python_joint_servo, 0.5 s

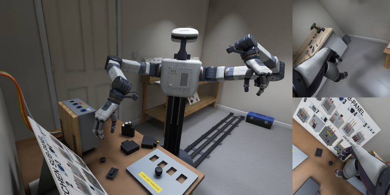R joints 103 37 -113 76 68 -62 72, 714 -272 134, 0 0 -100, 92 -40 0, 43, tips 15 18 124, 24 76 126, 6 76 126, -10 40 66, -21 39 59. L joints 113 64 -81 114 74 -105 73, 499 330 339, 0 0 -100, -87 -50 0, 26, tips 15 -19 125, 15 -75 125, 6 -43 74, -10 -40 66, -22 -39 59. Torso joints 636. Base. Camera 1222 20 497, -92 -22 -32, -25 97 4
right.servo_j([1.795, 0.639, -1.973, 1.331, 1.191, -1.090, 1.259])
right.gripper.move(0.043)
right.move_thumb(0.015, 0.018, 0.124)
right.move_index(0.024, 0.076, 0.126)
right.move_middle(0.006, 0.076, 0.126)
right.move_ring(-0.010, 0.040, 0.066)
right.move_little(-0.021, 0.039, 0.059)
left.servo_j([1.973, 1.118, -1.407, 1.997, 1.299, -1.840, 1.272])
left.gripper.move(0.026)
left.move_thumb(0.015, -0.019, 0.125)
left.move_index(0.015, -0.075, 0.125)
left.move_middle(0.006, -0.043, 0.074)
left.move_ring(-0.010, -0.040, 0.066)
left.move_little(-0.022, -0.039, 0.059)
torso.move(0.636)
base.move(0.000, 0.000, 0.000)

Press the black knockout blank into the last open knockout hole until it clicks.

right.servo_j([1.631, 0.601, -1.958, 1.171, 1.149, -0.894, 1.131])
right.move_middle(0.007, 0.076, 0.126)
right.move_ring(-0.010, 0.041, 0.065)
right.move_little(-0.022, 0.039, 0.059)
left.servo_j([1.974, 1.119, -1.407, 1.997, 1.300, -1.840, 1.272])
left.move_thumb(0.015, -0.018, 0.125)
left.move_middle(0.006, -0.044, 0.074)
